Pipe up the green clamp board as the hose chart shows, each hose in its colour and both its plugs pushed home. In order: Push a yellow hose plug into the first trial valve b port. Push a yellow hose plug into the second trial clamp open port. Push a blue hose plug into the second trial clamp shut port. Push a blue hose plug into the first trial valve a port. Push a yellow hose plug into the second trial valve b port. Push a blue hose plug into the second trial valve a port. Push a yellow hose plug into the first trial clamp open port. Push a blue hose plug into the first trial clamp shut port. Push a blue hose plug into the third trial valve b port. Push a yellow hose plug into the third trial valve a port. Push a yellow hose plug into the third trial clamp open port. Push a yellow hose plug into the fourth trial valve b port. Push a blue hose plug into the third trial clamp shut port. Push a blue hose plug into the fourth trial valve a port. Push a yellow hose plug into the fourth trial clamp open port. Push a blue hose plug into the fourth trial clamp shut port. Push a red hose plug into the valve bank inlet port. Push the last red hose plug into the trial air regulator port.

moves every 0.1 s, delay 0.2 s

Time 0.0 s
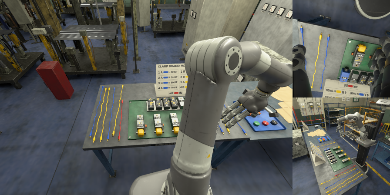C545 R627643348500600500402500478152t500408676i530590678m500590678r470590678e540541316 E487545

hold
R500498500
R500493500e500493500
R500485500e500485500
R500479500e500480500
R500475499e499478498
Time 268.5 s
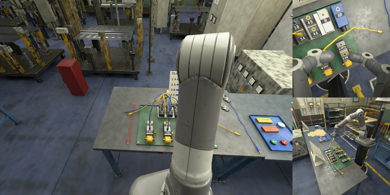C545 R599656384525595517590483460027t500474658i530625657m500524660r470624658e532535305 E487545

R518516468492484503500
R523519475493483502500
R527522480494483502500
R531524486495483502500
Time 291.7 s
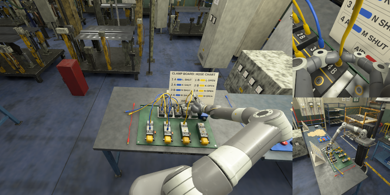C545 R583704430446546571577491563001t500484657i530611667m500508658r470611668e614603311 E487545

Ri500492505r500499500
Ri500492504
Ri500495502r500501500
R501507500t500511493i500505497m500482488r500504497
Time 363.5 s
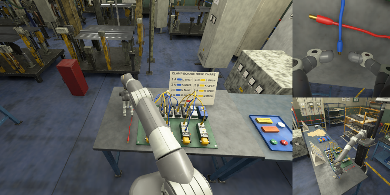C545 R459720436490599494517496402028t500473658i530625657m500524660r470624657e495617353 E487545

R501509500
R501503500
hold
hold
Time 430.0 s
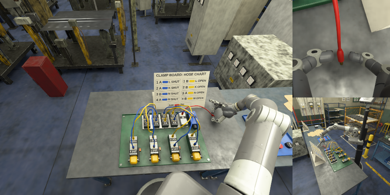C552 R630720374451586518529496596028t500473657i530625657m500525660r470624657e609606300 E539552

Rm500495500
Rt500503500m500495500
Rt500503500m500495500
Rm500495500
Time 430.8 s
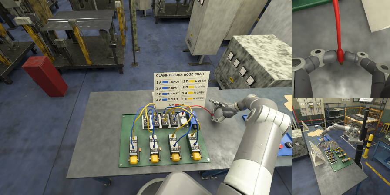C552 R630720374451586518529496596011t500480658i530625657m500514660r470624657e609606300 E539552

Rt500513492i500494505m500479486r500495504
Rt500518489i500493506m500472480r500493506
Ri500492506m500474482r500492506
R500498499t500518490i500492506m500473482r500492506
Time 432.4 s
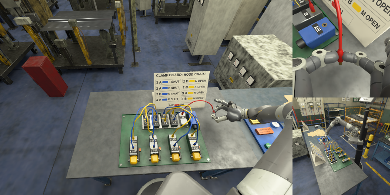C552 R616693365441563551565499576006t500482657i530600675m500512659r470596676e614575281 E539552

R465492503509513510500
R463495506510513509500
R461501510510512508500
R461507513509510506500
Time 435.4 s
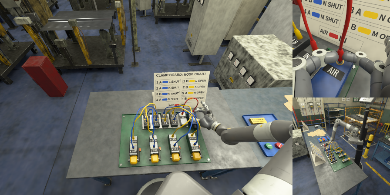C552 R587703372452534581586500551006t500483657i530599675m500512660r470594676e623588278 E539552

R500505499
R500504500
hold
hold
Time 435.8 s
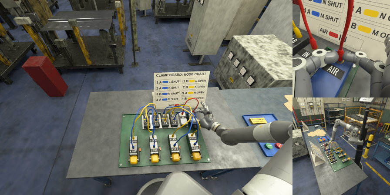C552 R587704372452534581586500551006t500483657i530599675m500512660r470594676e624589279 E539552

R500502500t500508496m500486492
R500500500t500503499m500495498
R500498500t500499500m500501500
R499496501t500498500m500502500
R499490502t500497499m500503499
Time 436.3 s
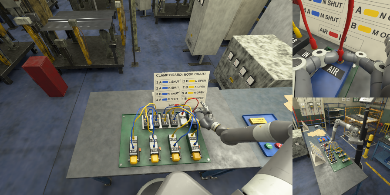C552 R587704372452534581586500551007t500482657i530599675m500513661r470594676e623588279 E539552

R498486502t500496499m500503499
R499490501t500492500i500512492m500509499r500514493
Rt500495501i500518488m500508500r500520489
Rt500498501i500519487m500505500
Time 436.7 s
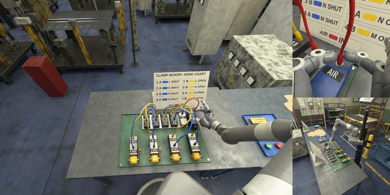C552 R587700373452534581586500551014t500479657i530600675m500516660r470595676e622585278 E539552

Ri500514490r500515490
Rt500507500i500509492m500496500r500513490
R501500501m500495500
R502501502
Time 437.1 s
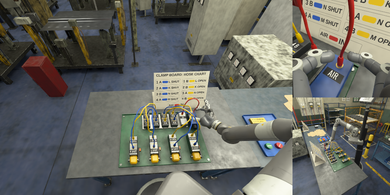C552 R587699373452534581586500551024t500475657i530621660m500522660r470618663e622585278 E539552

Rm500495500
Rt500502500m500495500
Rt500497500m500495500
Rm500495500
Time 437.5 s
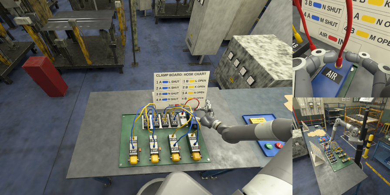C552 R588700373452534581586500551012t500481658i530624657m500516660r470624657e622585278 E539552

Rm500495500
Rm500495500
R499502500m500495500
R498504500t500506498i500499502m500494496r500498502
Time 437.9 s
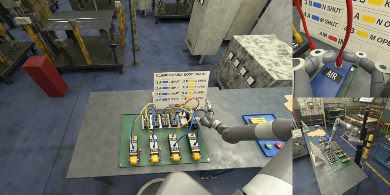C552 R588700373452534581586500551009t500479658i530624657m500511660r470624657e622585278 E539552

R498505500t500512495i500497503m500486490r500493505
R499506500t500516492i500493506m500480485r500493506
R500508500t500517491i500493506m500477483r500492506
R500510500t500518491i500492506m500474482r500492506
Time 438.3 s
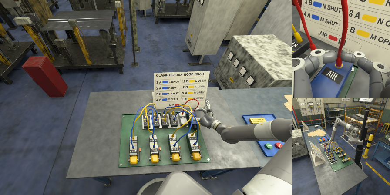C552 R587701374452534581586500551004t500481657i530623659m500508659r470620661e622586279 E539552

R500510500t500518490i500492506m500473481r500492506
Rt500518490i500492506r500492505
Ri500492505r500492505
Ri500492505r500492505
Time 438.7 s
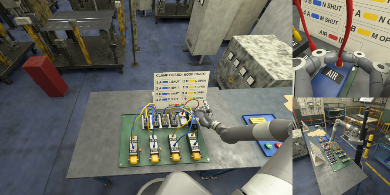C552 R587702374452534581586500551003t500482656i530613666m500509658r470611668e623588280 E539552

Ri500492505r500492505
Ri500492505r500493504
Ri500493503r500496502
R500504500t500512494i500502498m500482488r500505497
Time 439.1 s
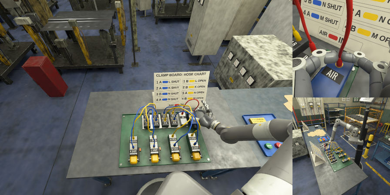C552 R587702374452534581586500551003t500483656i530604672m500509658r470601674e622588280 E539552

R501501500t500500499i500515491m500500497r500515491
R504499495t500492502i500517490m500514501r500521486
R509495488501500500500t500490503i500516489m500516502r500519486
R517490478501499500500t500490503i500512491m500515503
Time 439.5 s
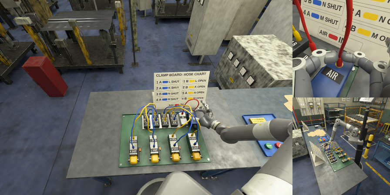C552 R587702374452535581586500551004t500482656i530605671m500509658r470605671e622587280 E539552

R523486471501497500500t500496500i500509492m500506501r500506495
R529485467500494501500m500501500
R534484465500492501500i500503497r500501499
R537484464501489501500i500503497
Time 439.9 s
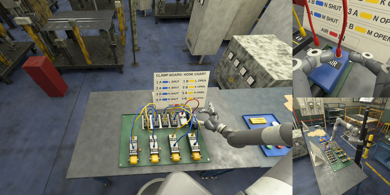C552 R595697363450534580585499553029t500473658i530622660m500525660r470624657e626581270 E539552

R538485463501487501500i500503497
R537487461501487502500i500503497r500502498
R534488460502486503500i500503497
R532489458503485503500i500503497
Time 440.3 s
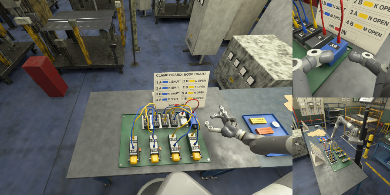C552 R610690347438533571575500566028t500473657i530620661m500525660r470623659e629579260 E539552

R531491457503485503500e514516483
R527492458502485504500i500503497
R523493460502485505500i500503497
R519495464502487505500i500503497
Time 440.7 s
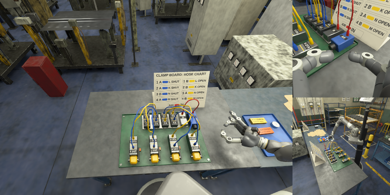C552 R624686328423528558560499580028t500473657i530618663m500525660r470623659e635585252 E539552

R514496469502489504500
R509497476502491503500i500505496
R507498482501494502500
R504499490
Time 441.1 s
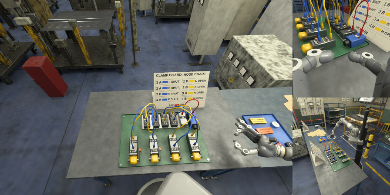C552 R630683314414523545547500588028t500473657i530616665m500525660r470623659e639591247 E539552

Ri500505496
Ri500504496
R499500501500499500500
Ri500504496
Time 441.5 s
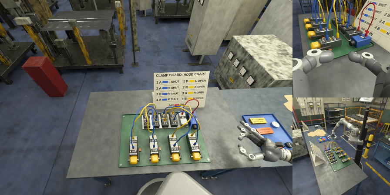C552 R632683308411521541542500591028t500473657i530621660m500525660r470623659e640593244 E539552

Ri500503497
hold
hold
Ri500503497
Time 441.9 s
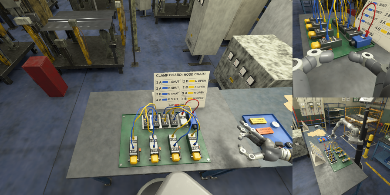C552 R632683309411521541541500591028t500473657i530620661m500525660r470623659e640593245 E539552

hold
Ri500503497
Ri500503497
Ri500506494
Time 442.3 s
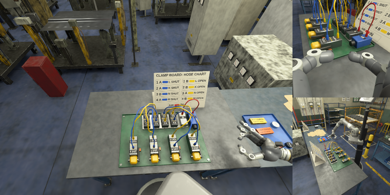C552 R632683309411521541541500591028t500473657i530619662m500525660r470623659e640593245 E539552

hold
hold
hold
hold
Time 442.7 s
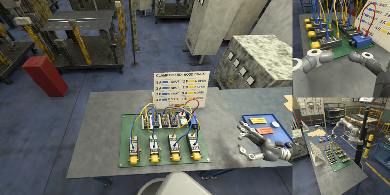C552 R632683309411521541541500591028t500473657i530618663m500525660r470623659e640593245 E539552

done
